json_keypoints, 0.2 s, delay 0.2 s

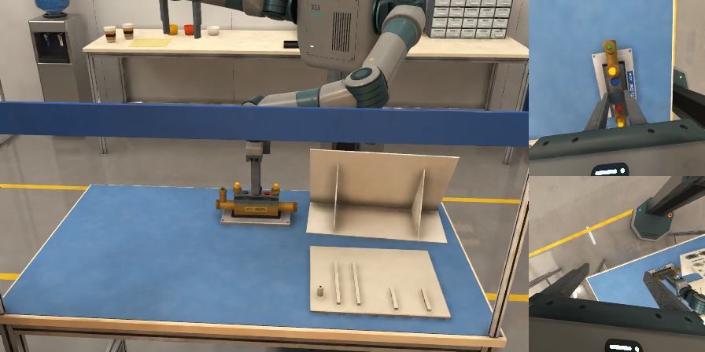R 385 -436 518, 0 0 -100, 0 100 0, 128. L 537 -32 107, 0 0 -100, -87 -49 0, 34. Base. Camera 1743 804 889, -74 -49 -45, -55 83 0
{"right": {"points": [385.5, -436.0, 638.3, 385.3, -510.0, 518.3, 385.3, -362.0, 518.3]}, "left": {"points": [536.4, -31.3, 226.9, 512.9, -45.1, 106.9, 560.2, -18.4, 106.9]}, "base": [0.0, 0.0, 0.000]}

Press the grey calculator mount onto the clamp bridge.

{"right": {"points": [385.1, -435.8, 638.3, 385.0, -510.0, 518.3, 385.0, -362.0, 518.2]}, "left": {"points": [536.8, -32.5, 228.8, 507.0, -48.8, 108.6, 567.3, -14.7, 109.0]}, "base": [-0.2, 0.1, 0.000]}
